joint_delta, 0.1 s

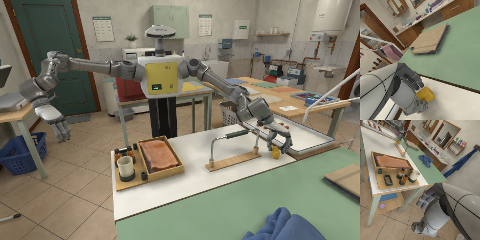R joints 75 95 -80 97 125 -48 -40, 601 -504 967, 0 0 -100, 70 71 0, 42, tips 14 22 134, 25 80 136, 7 80 136, -11 80 132. L joints 48 47 -40 75 26 -93 88, 753 473 844, 0 0 -100, -45 -90 0, 35, tips 14 -25 134, 24 -75 136, 6 -77 135, -11 -78 131. Torso joints 661. Base. Camera 1399 -105 1344, -90 15 -41, 18 98 -3

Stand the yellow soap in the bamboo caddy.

R500500500500500500500501t500500500i500500500m500499500r500500500 L497497499497496506502491t501495500i500507500m500505500r500505500 B500500500
